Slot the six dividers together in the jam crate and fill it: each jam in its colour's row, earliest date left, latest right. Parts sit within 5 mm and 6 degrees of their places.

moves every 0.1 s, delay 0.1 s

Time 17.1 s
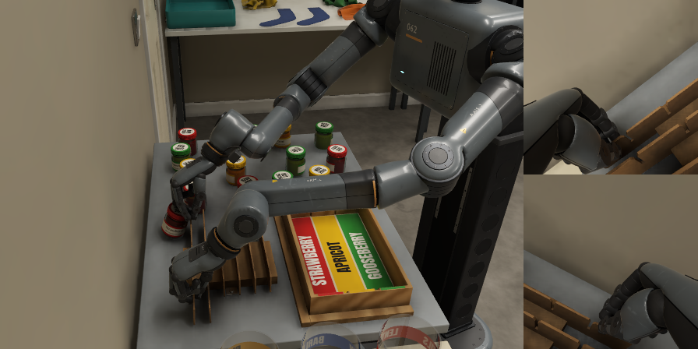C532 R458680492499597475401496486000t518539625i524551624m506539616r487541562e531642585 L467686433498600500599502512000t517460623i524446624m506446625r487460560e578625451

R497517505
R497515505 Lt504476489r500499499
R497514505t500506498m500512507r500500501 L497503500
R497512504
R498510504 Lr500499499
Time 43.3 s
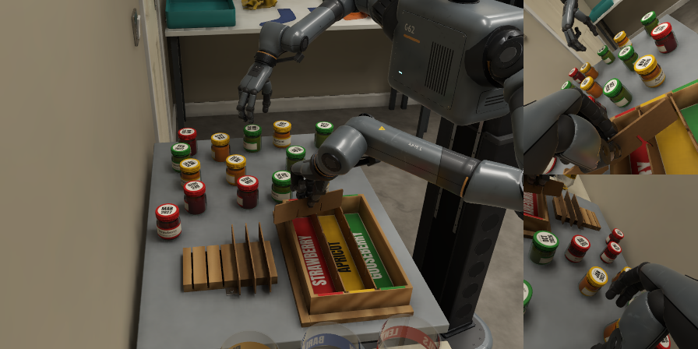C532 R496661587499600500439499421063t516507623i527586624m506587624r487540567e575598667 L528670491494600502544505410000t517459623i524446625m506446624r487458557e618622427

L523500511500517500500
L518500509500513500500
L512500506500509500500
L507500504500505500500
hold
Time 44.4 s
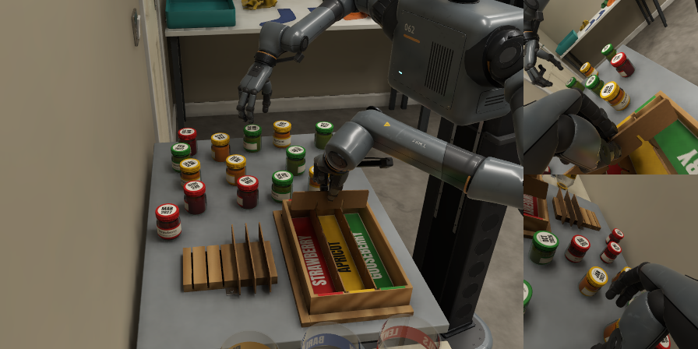C532 R496661587499600500439499421063t516507623i527586624m506587624r487540567e575598667 L541670497494600504512505401000t517459623i524446625m506446624r487458557e620621427

L500509499
L501508500
L503506500
L503506500
L501507500500500499500
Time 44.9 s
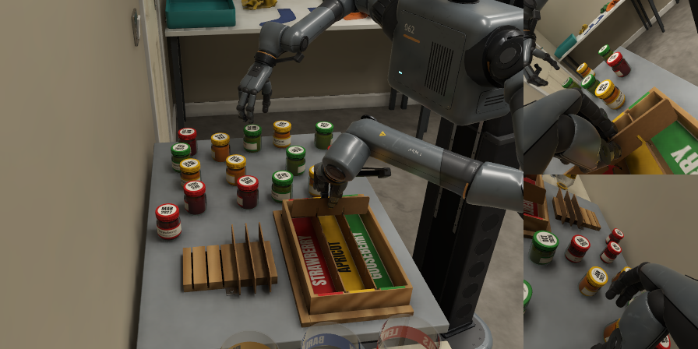C532 R496661587499600500439499421063t516507623i527586624m506587624r487540567e575598667 L541675496497600507510507401000t517459623i524446625m506446624r487458557e620623427

L499508500501500498500
L498509500501500497500
L498511500500500497500
L499512500500500498500
L500513500
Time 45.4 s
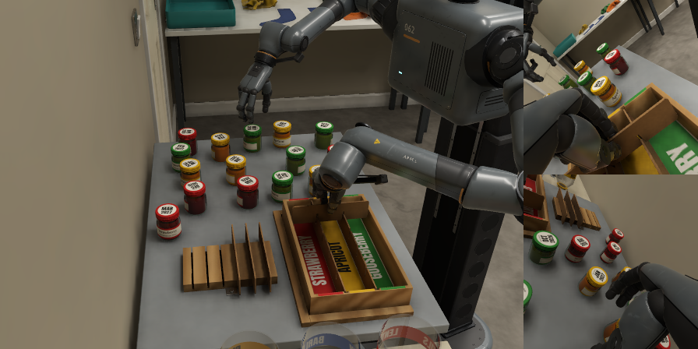C532 R496661587499600500439499421063t516507623i527586624m506587624r487540567e575598667 L541680496501600508511508401000t517459623i524446624m506446624r487458557e618625429

L500513500
L500513500
L499512499
L499508499
hold
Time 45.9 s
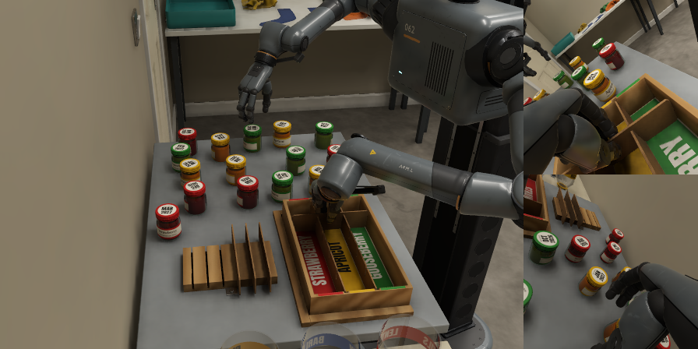C532 R496661587499600500439499421063t516507623i527586624m506587624r487540567e575598667 L541686497501600508511508401000t517459623i524445625m506446624r487458557e618627430

hold
Lt503480491i499513495m500510495r500499499
L500500500t501491497i500505498m500504498
Lt500501500i500499500m500499500r500501500
Lt500501500r500501501
Lt500501500i500498500m500498500
Lt500502500i500498500m500498500
Lt500504500i500496500m500496500
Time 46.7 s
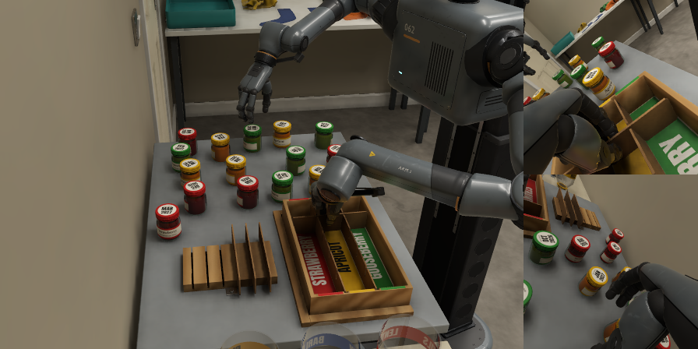C532 R496661587499600500439499421063t516507623i527586624m506587624r487540567e575598667 L541687497501600508511508401001t517461623i524443625m506444624r487458557e618628430

L500499500t500506500i501495500m500495500r500501504
L500491500r500502506
L500483500r500502506
L499481499500496500500t500502500r500500505
L498483498499491499500t500501500i500501500
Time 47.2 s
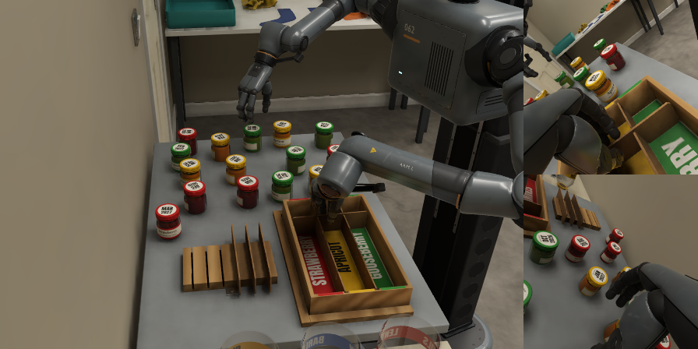C532 R496661587499600500439499421063t516507623i527586624m506587624r487540567e575598667 L541684496501600508511508401012t517467623i525438625m506439624r487460562e618626429

L495486497499486499500i500501500r500500502
L490488495499482500500
L485491491499481500500r500500501
L480494489500481499500
L475497486500481499500
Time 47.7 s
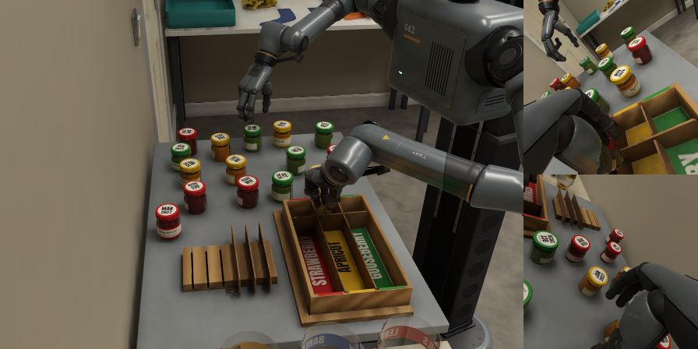C532 R496661587499600500439499421063t516507623i527586624m506587624r487540567e575598667 L537676494500600506537506407013t516468623i525439625m506438624r487460566e622624427

L472499485499481499500
L472501485499481500500
L474502486499481500500
L475502486498481500500
L475501487499481500500
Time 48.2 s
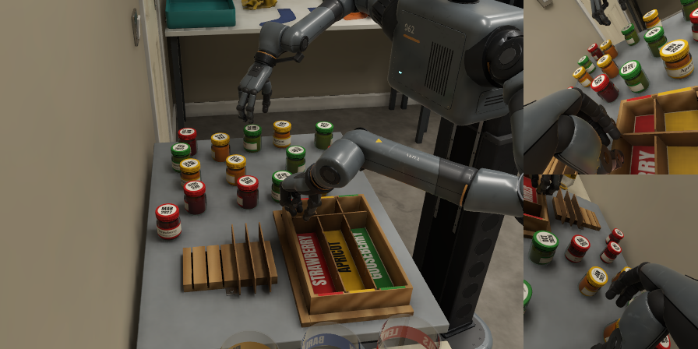C532 R496661587499600500439499421063t516507623i527586624m506587624r487540567e575598667 L523675487500600506565505424013t516468623i525439625m506438624r487460567e619626429

L475501486499481500500
L475502486499481500500
L475502486499481499500
L475502486498481499500
L475502487498481500500
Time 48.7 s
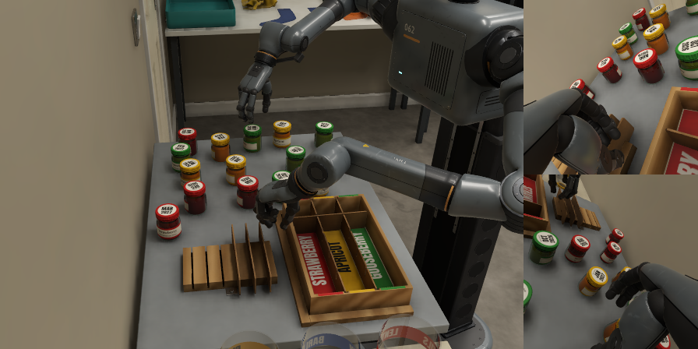C532 R496661587499600500439499421063t516507623i527586624m506587624r487540567e575598667 L508676478499600504590502456013t516468623i525439625m506438624r487460567e613630433

L475502487499481500500
L475501486499482500500
L476501486498482500500e482503510
L476502487498482499500
L477502488499483500500
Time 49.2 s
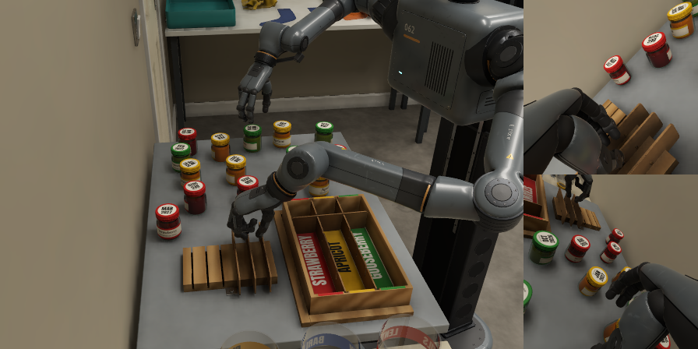C532 R496661587499600500439499421063t516507623i527586624m506587624r487540567e575598667 L496677471499600502599501487013t516468623i525439625m506438624r487460567e604634439

L482501491499486500500
L489500494499491500500
L494500497499495500500
hold
hold
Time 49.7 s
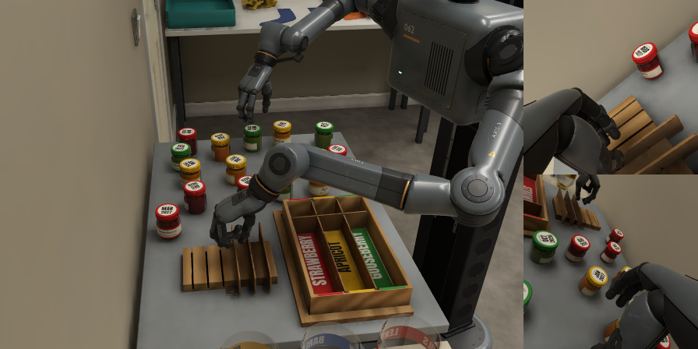C532 R496661587499600500439499421063t516507623i527586624m506587624r487540567e575598667 L486677465500600500599500513013t516468623i525439625m506438624r487460567e597635444

hold
L502506500
L502511501500501501500
L502514501
L501515500
